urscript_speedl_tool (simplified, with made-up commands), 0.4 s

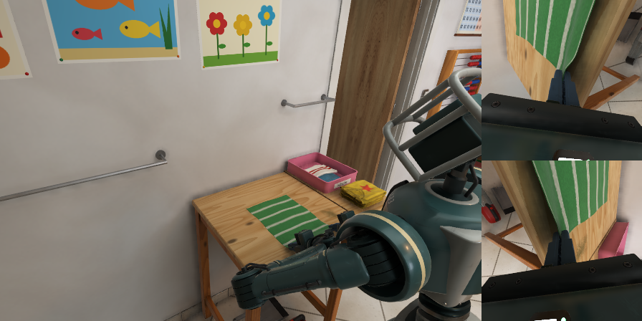R 391 731 896, -40 62 67, -33 -78 52, 2. L 204 734 787, -41 61 68, 32 79 -52, 2. Base. Camera 762, 0 43 90, 100 -1 0

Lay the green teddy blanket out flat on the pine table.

right: speedl(in_tool([-0.007, -0.036, -0.014, 0.00, 0.00, 0.00]), a=5)
right: rq_move(255)
left: speedl(in_tool([0.008, 0.035, -0.013, 0.00, 0.00, 0.00]), a=5)
left: rq_move(255)
set_base([0.000, 0.000, 0.000])
